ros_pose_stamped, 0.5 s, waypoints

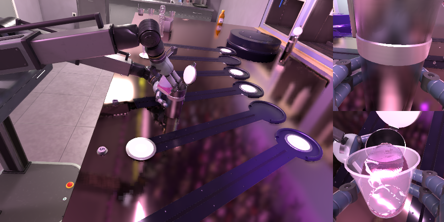R 737 -68 184, 36 38 -85, 72 -70 -1, 61, tips 0 -44 145, 12 36 147, -12 33 146. L 787 -7 59, 49 -86 -14, -87 -50 0, 71, tips 0 47 145, 12 -41 147, -12 -41 147. Camera 645 -759 555, 12 80 -58, 99 -6 13
right_pose: {position: {x: 0.7374, y: -0.0678, z: 0.1841}, orientation: {x: -0.887, y: -0.374, z: -0.248, w: 0.109}}
right_gripper: {position: 0.0608}
right_thumb: {thumb_x: 0.0000, thumb_y: -0.0437, thumb_z: 0.1454}
right_index: {index_x: 0.0115, index_y: 0.0357, index_z: 0.1465}
right_middle: {middle_x: -0.0115, middle_y: 0.0328, middle_z: 0.1462}
left_pose: {position: {x: 0.7867, y: -0.0069, z: 0.0586}, orientation: {x: 0.653, y: -0.379, z: 0.567, w: 0.330}}
left_gripper: {position: 0.0706}
left_thumb: {thumb_x: 0.0000, thumb_y: 0.0466, thumb_z: 0.1453}
left_index: {index_x: 0.0115, index_y: -0.0414, index_z: 0.1468}
left_middle: {middle_x: -0.0115, middle_y: -0.0408, middle_z: 0.1468}

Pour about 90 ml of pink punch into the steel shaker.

right_pose: {position: {x: 0.7415, y: -0.0640, z: 0.1894}, orientation: {x: -0.908, y: -0.383, z: -0.157, w: 0.070}}
right_gripper: {position: 0.0472}
right_thumb: {thumb_x: 0.0000, thumb_y: -0.0319, thumb_z: 0.1444}
right_index: {index_x: 0.0115, index_y: 0.0252, index_z: 0.1445}
right_middle: {middle_x: -0.0115, middle_y: 0.0251, middle_z: 0.1443}
left_pose: {position: {x: 0.7864, y: -0.0068, z: 0.0586}, orientation: {x: 0.653, y: -0.379, z: 0.567, w: 0.331}}
left_gripper: {position: 0.0558}
left_thumb: {thumb_x: 0.0000, thumb_y: 0.0350, thumb_z: 0.1445}
left_index: {index_x: 0.0115, index_y: -0.0314, index_z: 0.1458}
left_middle: {middle_x: -0.0115, middle_y: -0.0316, middle_z: 0.1460}
